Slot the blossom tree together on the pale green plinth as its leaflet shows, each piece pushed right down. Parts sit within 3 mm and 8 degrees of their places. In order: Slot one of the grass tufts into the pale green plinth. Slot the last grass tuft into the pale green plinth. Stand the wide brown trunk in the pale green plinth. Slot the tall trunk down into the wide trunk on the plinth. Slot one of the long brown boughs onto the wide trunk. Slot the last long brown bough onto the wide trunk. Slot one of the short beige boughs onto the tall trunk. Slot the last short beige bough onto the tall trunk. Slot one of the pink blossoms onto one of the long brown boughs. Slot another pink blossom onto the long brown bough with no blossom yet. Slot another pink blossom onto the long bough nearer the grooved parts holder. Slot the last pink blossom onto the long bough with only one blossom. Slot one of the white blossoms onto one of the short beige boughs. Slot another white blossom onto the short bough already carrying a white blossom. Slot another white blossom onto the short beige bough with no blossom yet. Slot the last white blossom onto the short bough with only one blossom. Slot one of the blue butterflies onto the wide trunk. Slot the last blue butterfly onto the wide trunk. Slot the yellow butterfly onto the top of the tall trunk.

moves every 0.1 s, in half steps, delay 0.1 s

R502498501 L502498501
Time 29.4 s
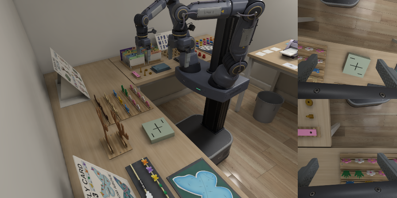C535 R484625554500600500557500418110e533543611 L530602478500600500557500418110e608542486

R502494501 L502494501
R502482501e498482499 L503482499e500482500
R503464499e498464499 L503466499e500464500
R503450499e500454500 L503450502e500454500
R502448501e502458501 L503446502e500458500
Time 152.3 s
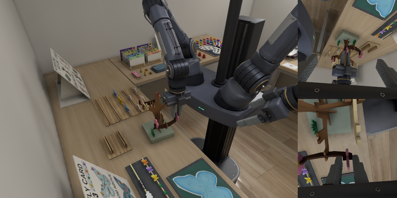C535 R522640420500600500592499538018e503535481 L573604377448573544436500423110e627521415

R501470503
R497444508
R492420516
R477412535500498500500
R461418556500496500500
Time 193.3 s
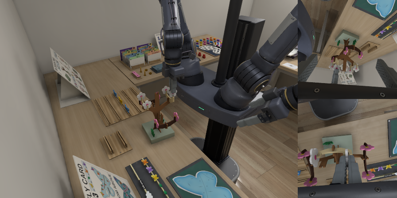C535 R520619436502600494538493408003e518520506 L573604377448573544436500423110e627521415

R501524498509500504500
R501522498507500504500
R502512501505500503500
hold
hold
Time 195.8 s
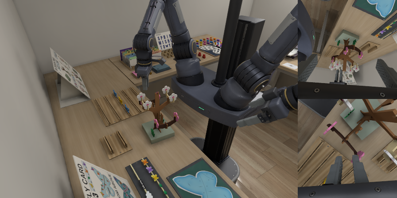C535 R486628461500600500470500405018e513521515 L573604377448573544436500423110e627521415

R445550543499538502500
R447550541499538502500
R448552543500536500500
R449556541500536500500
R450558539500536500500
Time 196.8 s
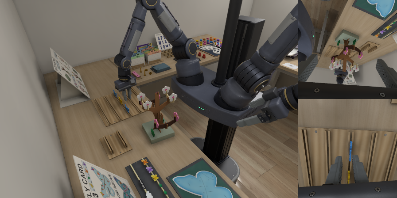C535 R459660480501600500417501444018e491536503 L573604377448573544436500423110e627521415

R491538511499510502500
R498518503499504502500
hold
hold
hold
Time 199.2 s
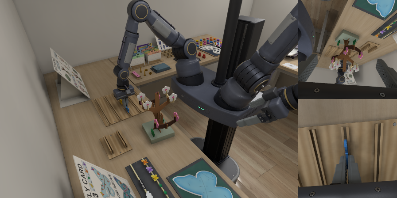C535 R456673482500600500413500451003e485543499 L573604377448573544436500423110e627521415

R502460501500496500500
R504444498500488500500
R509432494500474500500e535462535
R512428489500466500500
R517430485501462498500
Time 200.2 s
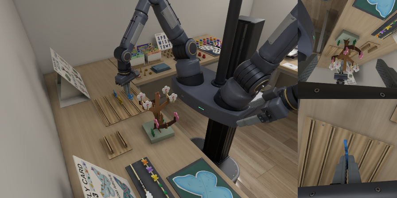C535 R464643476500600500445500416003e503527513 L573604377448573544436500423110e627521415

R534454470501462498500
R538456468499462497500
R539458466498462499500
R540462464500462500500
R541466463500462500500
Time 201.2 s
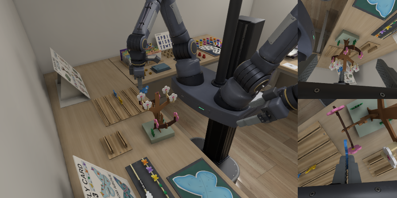C535 R485625455500600500513500401003e511522514 L573604377448573544436500423110e627521415

R550516456500462500500
R539528466500468500500
R523532479498480499500
R509526494498492499500
hold
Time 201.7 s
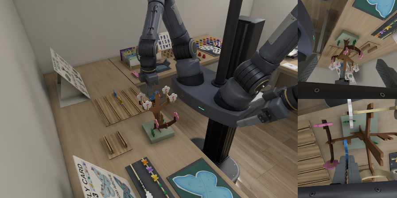C535 R494631446500600500538500407003e509524506 L573604377448573544436500423110e627521415

hold
hold
R501508506
R500516507
R501518506
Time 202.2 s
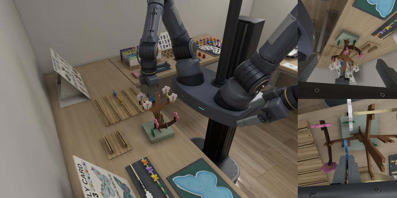C535 R494633447500600500538500408003e508524505 L573604377448573544436500423110e627521415

R501518503
R501518503
R499520504
R501520503
R501516503
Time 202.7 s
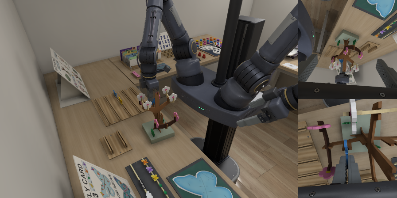C535 R494638447500600500538500407003e506526502 L573604377448573544436500423110e627521415

R501508503
R501502503
hold
hold
hold
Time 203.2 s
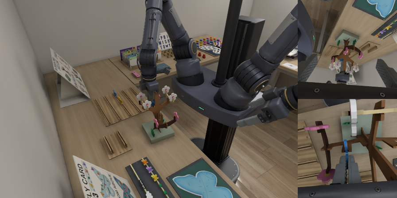C535 R494639447500600500538500408003e506526502 L573604377448573544436500423110e627521415

R502502501498500499515
hold
hold
R501502503
hold
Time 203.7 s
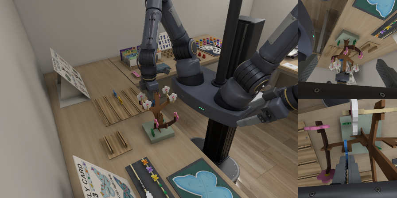C535 R494639447501600499538499408010e506526502 L573604377448573544436500423110e627521415

hold
hold
R501484503
R499468504
R487454520499508502500
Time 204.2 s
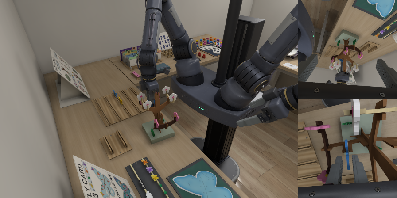C535 R494638447501600499538499408018e507525504 L573604377448573544436500423110e627521415

R471452541502520501500
R454468563500530500500
R443488575500534500500
R439502582500536500500
R441510579500538500500
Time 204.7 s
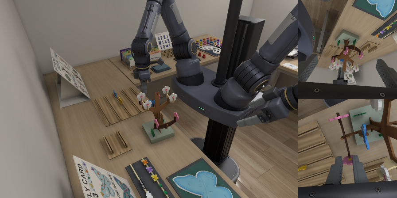C535 R483630461500600499517499401018e510523517 L573604377448573544436500423110e627521414

R443516575500536500500
R443518575502538501500
R445520574502538501500
R448522571500536500500
R448526571500536500500
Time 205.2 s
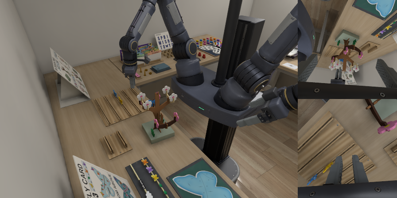C535 R468635480500600499483499402018e508524522 L573604377448573544436500423110e627521415

R447526570502538501500
R447528570502538501500
R448530569500538500500
R451534568500538500500
R451534568501536503500
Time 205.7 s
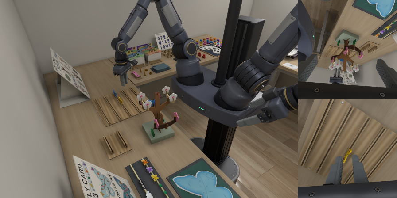C535 R454643498501600499450500413018e501528522 L573604377448573544436500423110e627521415

R449538570502538501500e458528509
R448540569500538500500e455532511
R449546567500538500500
R451550568501536503500
R455556561501534503500
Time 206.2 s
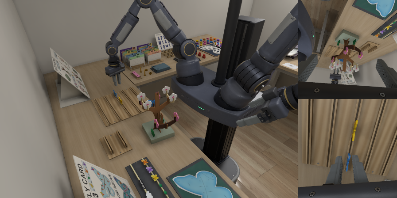C535 R440654516501600500424500435018e489537524 L573604377448573544436500423110e627521414

R462558551499530502500
R478550533500520500500
R490538519500512500500
R497518505
hold
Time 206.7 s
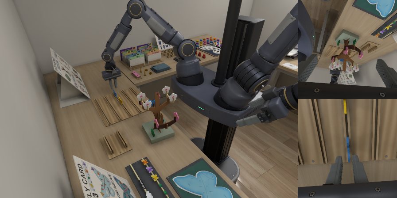C535 R433667525500600500413500451018e480546525 L573604378448573544436500423110e627521415

hold
R502498501
R502500501
hold
hold
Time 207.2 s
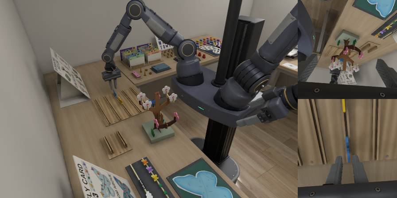C535 R433667525500600500413500451018e480546525 L573604378448573544436500423110e627521415

R504498498
hold
hold
hold
R497514501
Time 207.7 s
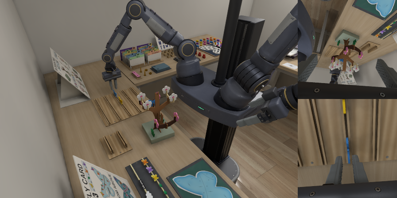C535 R433667525500600500413500451018e480546525 L573604378448573544436500423110e627521415

R494526501502500501500
R496530502
R502524501
R502514501
hold
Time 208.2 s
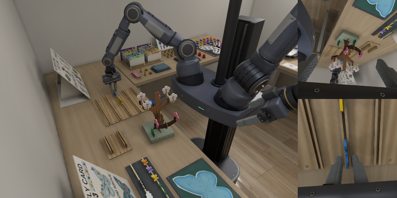C535 R432673525500600500413500451018e477550524 L573604378448573544436500423110e627521415

R502498501
R503498499500500500482
hold
hold
hold
hold
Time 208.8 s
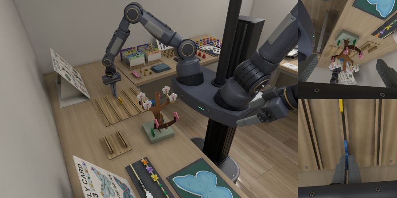C535 R432673525500600501413500451003e477550524 L573604378448573544436500423110e627521415

hold
R502498501
R502492501
R502482501
R504466498
R508450491500496500500
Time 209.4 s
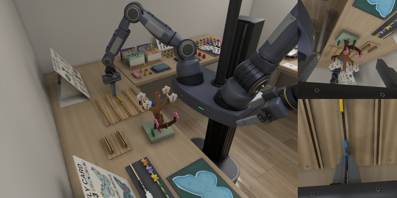C535 R432671525500600500413500451003e479548524 L573604378448573544436500423110e627521415

R521432475500488500500
R533418457500478500500
R543414442500474500500
R547416435500472500500
R549420432498472499500
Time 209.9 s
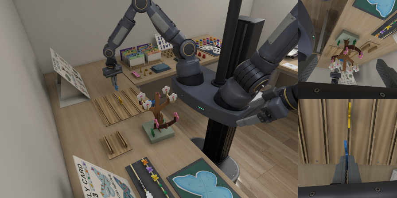C535 R440652515499600500422499438003e493533522 L573604378448573544436500423110e627521415

R552424429499470497500
R553426427501468498500
R553432427500470500500
R557432425500470500500
R558434423501468498500
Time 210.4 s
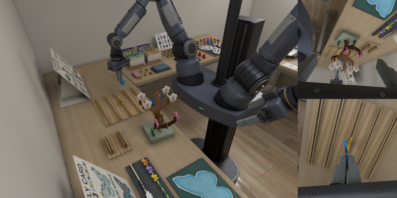C535 R453633495499600500441500419003e508524524 L573604377448573544436500423110e627521414

R559436421499468497500
R557440420498468499500
R557444420500468500500
R558448419500468500500
R560450415498468499500
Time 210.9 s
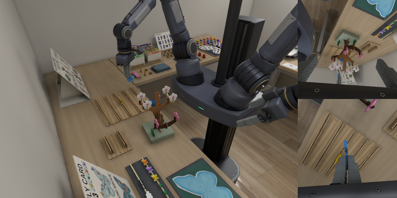C535 R468617474499600501468500405003e515521524 L573604377448573544436500423110e627521414

R562454416498468499500
R563460415500468500500
R565466411500468500500
R568476408501468498500
R568488408499468497500
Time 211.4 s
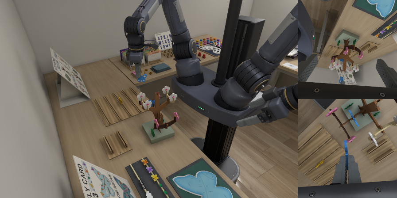C535 R485606451499600501497501400003e515520516 L573604377448573544436500423110e627521415

R565508411498470499500
R564526413497470501500e483514431
R554554425500470500500
R543578442498472499500
R528590461498474499500
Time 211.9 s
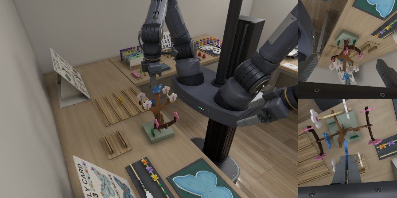C535 R500613429500600501524501403003e511524497 L573604377448573544436500423110e627521415

R518588480497478501500
R509570494497484501500
R503548499498492499500
R501524503500496500500
hold
